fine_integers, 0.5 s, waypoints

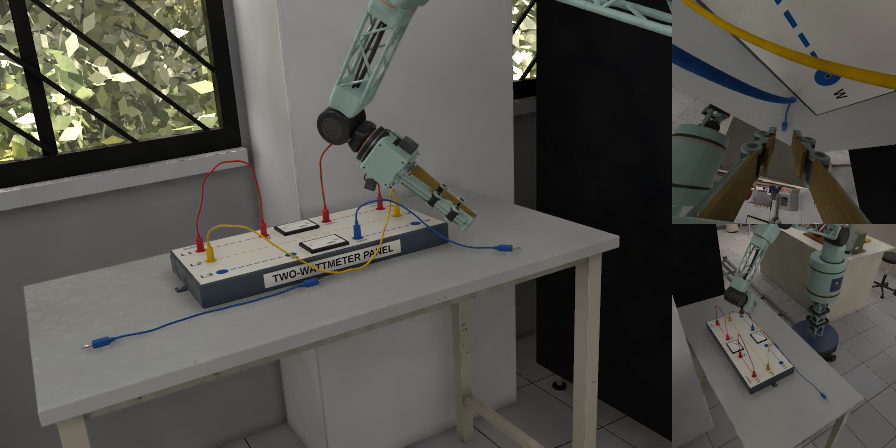R 66 -729 79, -54 54 -64, -71 -70 0, 30. Camera 895 408 521, -40 -87 -30, -89 44 -9
6570,-72877,7893,-23866,9981,11141,2965

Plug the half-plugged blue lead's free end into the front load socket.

2033,-68405,4194,-23811,10035,11135,2961
